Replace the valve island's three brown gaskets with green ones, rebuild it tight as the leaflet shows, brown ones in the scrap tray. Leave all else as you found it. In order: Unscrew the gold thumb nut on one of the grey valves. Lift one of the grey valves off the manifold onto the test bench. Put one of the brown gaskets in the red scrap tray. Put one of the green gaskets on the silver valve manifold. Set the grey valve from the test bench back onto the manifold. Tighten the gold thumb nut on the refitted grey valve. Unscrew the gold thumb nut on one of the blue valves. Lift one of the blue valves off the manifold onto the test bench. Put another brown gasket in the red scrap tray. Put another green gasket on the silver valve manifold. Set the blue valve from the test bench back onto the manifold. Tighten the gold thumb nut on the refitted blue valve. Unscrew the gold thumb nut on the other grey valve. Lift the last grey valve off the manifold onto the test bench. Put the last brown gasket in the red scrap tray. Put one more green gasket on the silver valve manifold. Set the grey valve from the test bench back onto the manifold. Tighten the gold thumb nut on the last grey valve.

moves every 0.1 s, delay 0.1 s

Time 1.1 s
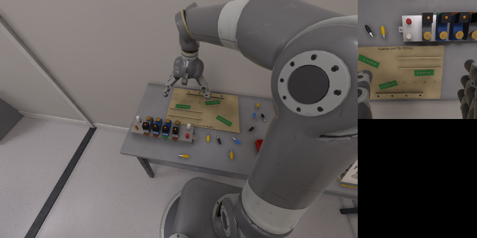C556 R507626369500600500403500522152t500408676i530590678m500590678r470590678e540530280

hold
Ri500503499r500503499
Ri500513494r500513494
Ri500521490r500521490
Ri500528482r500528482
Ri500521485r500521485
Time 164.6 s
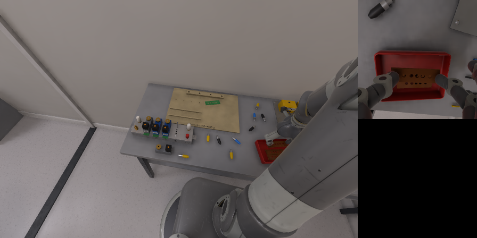C556 R619670331512599500599488505063t500456676i530595676m500542678r470598676e561531280

R502519500
R501513500
R501506499
hold
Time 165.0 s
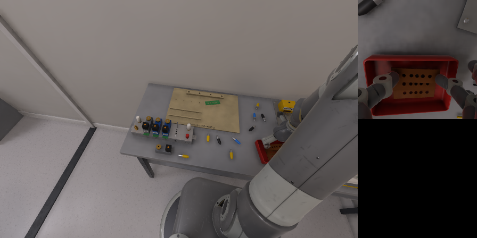C556 R619678331512599500599488505063t500456676i530595676m500542678r470598676e564534286

R500500500
hold
hold
Rt500506499i500507496m500489498r500506496
Rt500499500i500517491m500498499r500519488
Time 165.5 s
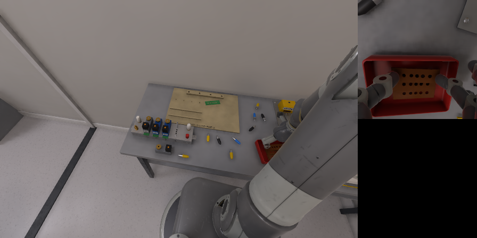C556 R619678331512599500599488505063t500456676i530595676m500542678r470598676e564534287

Rt500495500i500522487m500505500r500519488
R500499500t500494500i500522485m500506500r500516489
R499493500i500514489r500513490
R498485500t500497500i500509492m500503500
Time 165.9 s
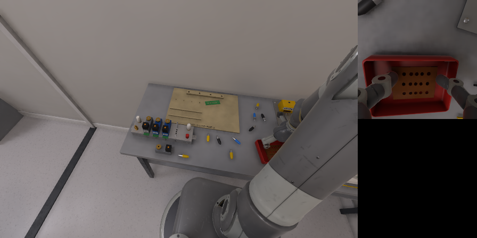C556 R619678331512599500599488505069t500453676i530616664m500545678r470616664e564534286

R497473500t500499500
R495462501i500502498
R490456506500499501500
R485457511500496501500
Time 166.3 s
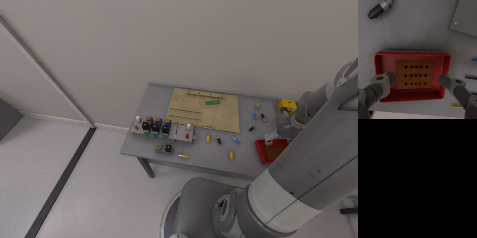C556 R618666331513599501599487505074t500450676i530624657m500548678r470625657e559530278

R482469516499483501500
R481482519498470501500
R479492524498464501500
R476497527498463501500
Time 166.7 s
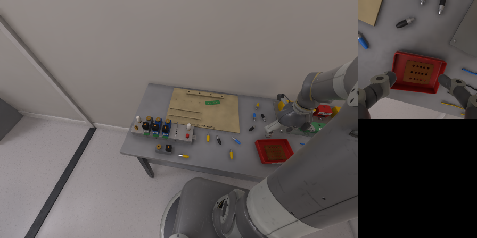C556 R610652337511599503595488529074t500450676i530624657m500548678r470625657e554527270

R474499529499463501500
R474499530499463502500
R474499530499463502500
R473500530499463502500
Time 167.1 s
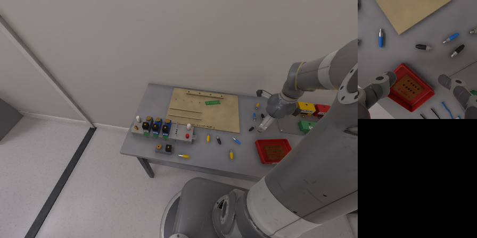C556 R599651349507600506563491577074t500450676i530624657m500548678r470625657e554528273

R473500530499463501500
R473500530499462501500
R474500531499462501500
R474500530499463501500
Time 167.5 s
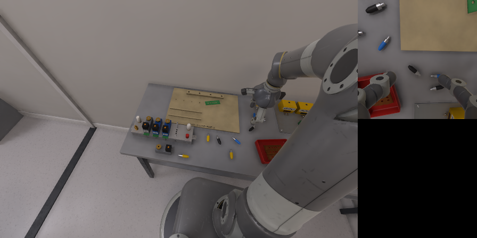C556 R586651363502600506510494599074t500450676i530624657m500548678r470625657e555530280

R474500530500464500500
R473500530500464500500
R473500530499463499500
R474501531499463499500
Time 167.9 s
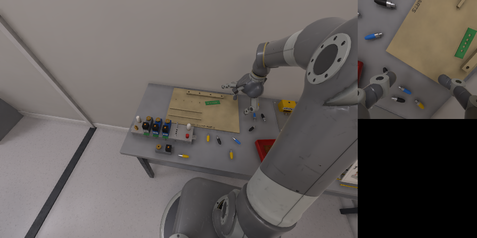C556 R574651376499600505454495589074t500450676i530624657m500548678r470625657e556533289

R473500531499463499500
R473500530500463499500
R475502528500463499500
R477504525499463499500
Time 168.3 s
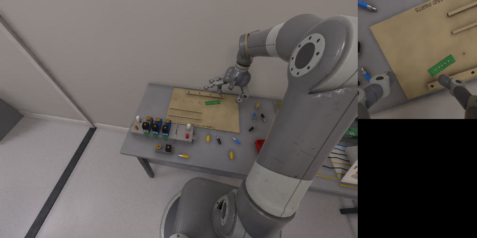C556 R562651389499600502413498549074t500450676i530624657m500548678r470625657e557539299

R480507522499464499500
R483510520500467500500
R485518518500479500500
R487525516500492500500
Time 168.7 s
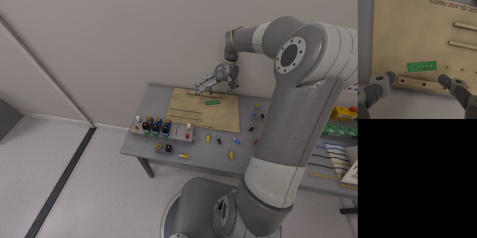C556 R553654399500600500400500495074t500450676i530624657m500548678r470625657e558545309

R491523510501498500500
R496516503
R500508499
hold
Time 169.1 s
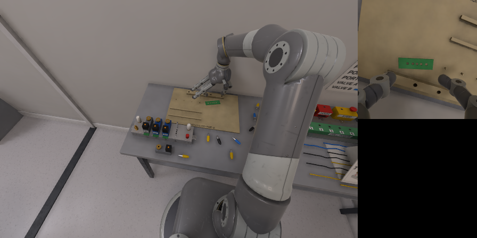C556 R548664404500600500401500487074t500450676i530624657m500548678r470625657e558551316

R500500500500500500500
R500499500
hold
R501501500
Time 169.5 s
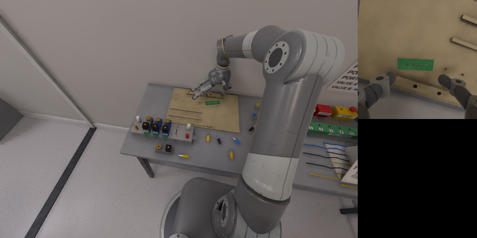C556 R548664404500600500401500487074t500450676i530624657m500548678r470625657e558551316

R500506500
R500513500
R500520501500501500500
R500524501
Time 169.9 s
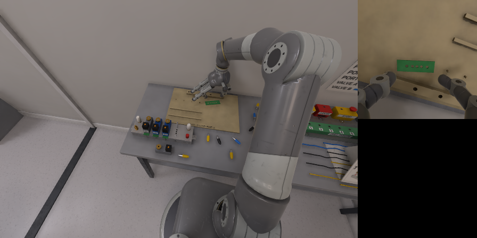C556 R549668404500600500401500488074t500450676i530624657m500548678r470625657e558552317

R500523500
R500519500
R499513500
R499508500
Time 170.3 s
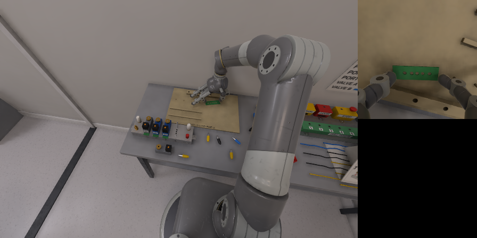C556 R549678404500600500401500488074t500450676i530624657m500548678r470625657e559556321

R500503499
hold
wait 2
Rt500508500m500492500
R500500500t500502500m500498500
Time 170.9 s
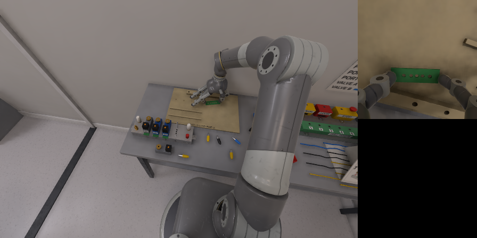C556 R548679404500600500401500488074t500450676i530624657m500548678r470625657e559557322

Rt500505500i500498503m500493499r500498502
Rt500505500i500501500m500495500r500500499
hold
Rt500501500m500500501r500501499
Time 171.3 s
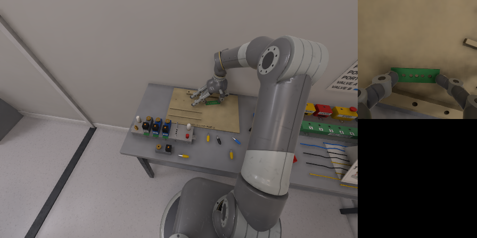C556 R548679404500600500401500488064t500455676i530624658m500542678r470624658e559557322

Rt500503499i500498501m500494499r500502498
Rt500507499i500495505m500488498r500499500
Rt500510499i500493506m500484497r500495504
Ri500492506r500492506
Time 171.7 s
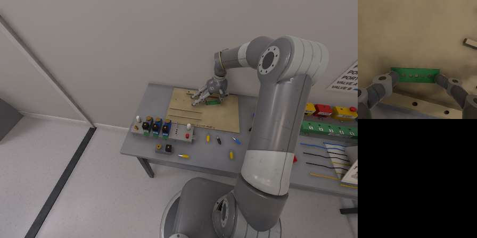C556 R548679404500600500401500488063t500455676i530622659m500542678r470619662e559556322

Ri500492506r500494504
Ri500492506r500496503
R500500500i500492505r500499500
R500495500i500492505r500501499
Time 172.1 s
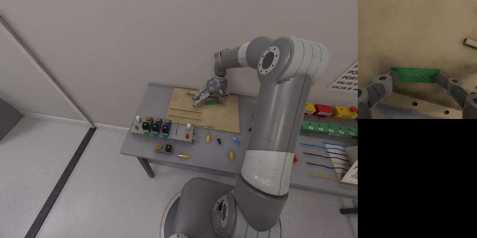C556 R548679404500600500401500488063t500455676i530613666m500542678r470607671e559556322

R500489500i500492505
R500479500i500492505
R500470500t500510498i500492505
R499457499i500492504
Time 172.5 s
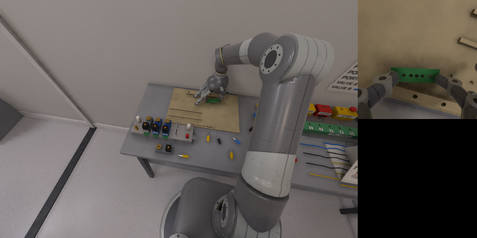C556 R548672404500600500401500488063t500455676i530603672m500542678r470603673e558554320

R498449497500501500500
R492453491500506500500
R484464484499512500500i500497501r500505497
R475477476499523500500
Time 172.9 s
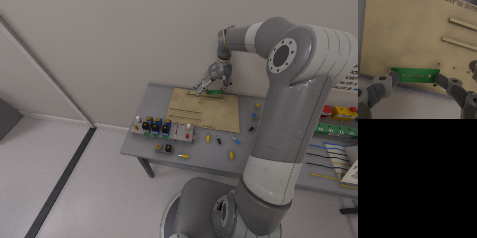C556 R546652401500600501400500495063t500455676i530596676m500542678r470603673e556546311

R469488469499534500500
R465495464499538500500
R462499461499538500500
R461500460500538500500
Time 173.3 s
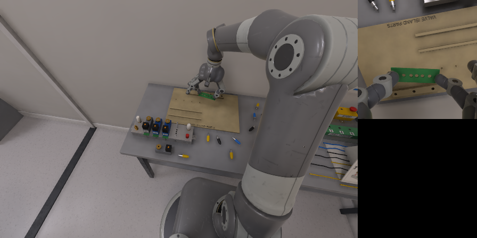C556 R532648387500600500410500544063t500455676i530595676m500542678r470608671e549538300

R461499460500538500500
R462499461499537500500
R462500462499536501500
R463500462499536501500
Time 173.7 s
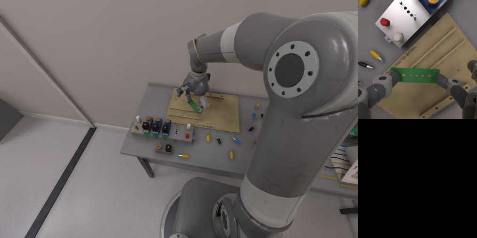C556 R515647369501600501449500586063t500455676i530594676m500542678r470608671e541532287

R464500462499536500500
R467501466499533500500
R471503471500530501500
R479509478500522501500
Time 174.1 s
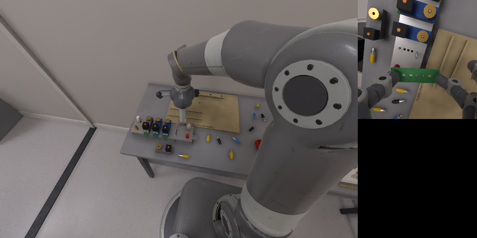C556 R500648353501600500500500600063t500455676i530594676m500542678r470608671e538529277

R487516486499511500500
R494518495499504500500
R498516499
R501509500
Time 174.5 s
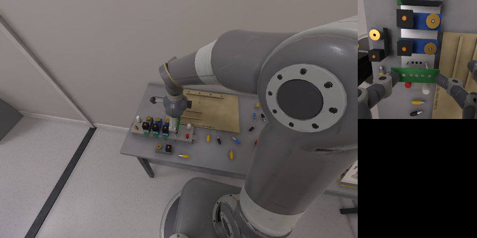C556 R495655347501600500516500599063t500455676i530594676m500542678r470608671e536529277

R501503500
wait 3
R500500500
R500501500
R500503500
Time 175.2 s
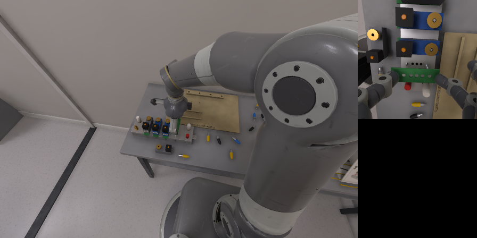C556 R495656347500600500516500599063t500455676i530594676m500542678r470608671e535530278

R500504500500501500500
R500505500
R500505500
R500505500
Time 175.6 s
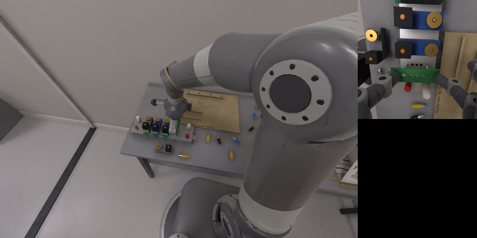C556 R495658348500600500517500599063t500455676i530594676m500542678r470608671e535530279

hold
hold
R500500500
R500504500
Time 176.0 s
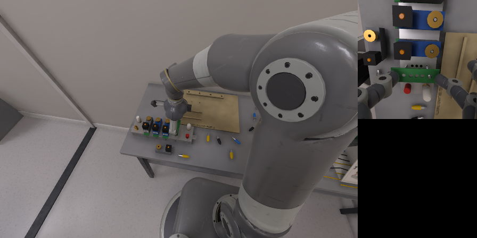C556 R495659348500600500517500599063t500455676i530594676m500542678r470608671e534530280

R500510500
R500516500
R500519499
R500517500
